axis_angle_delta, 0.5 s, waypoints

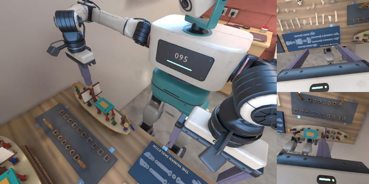R 352 -317 237, 0 0 -100, -1 -100 0, 0. L 370 190 266, 0 0 -100, 0 -100 0, 128. Base. Camera 560 134 644, -55 -42 -72, -63 78 3

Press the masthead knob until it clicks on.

right position: -0.2 -0.1 -1.4; rotation: 0.74 -0.28 0.61 0.1
left position: 0.0 0.0 0.0
base: 0.0 0.0 0.0
